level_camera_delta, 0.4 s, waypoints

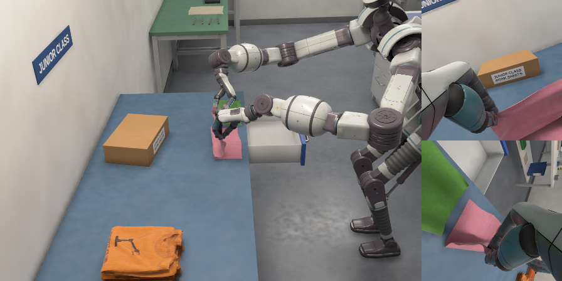R -11 982 1937, -55 65 -52, 82 32 -47, 0, tips 20 50 154, 25 65 155, 6 60 154. L 6 967 1695, -32 92 24, 95 32 3, 0, tips 18 -47 154, 26 -62 155, 5 -60 154. Base. Camera 1892, -2 51 86, 100 4 0

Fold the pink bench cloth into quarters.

R474491503501502484500t504529488i503480491m500492496 L470489501501502482500t506472489i503519492m501508495
